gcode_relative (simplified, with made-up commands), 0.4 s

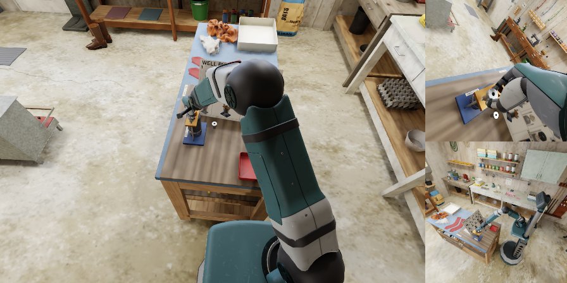R 607 338 225, 0 0 -100, 86 51 0, 12, tips 15 27 124, 15 65 125, 7 44 63. Base. Head 6 56. Camera 11 180 925, 56 6 -83, 10 -100 0

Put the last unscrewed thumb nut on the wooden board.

G91 G1 X-7.0 Y6.2 Z23.8 A0.0 B0.0 C0.8 S0.0
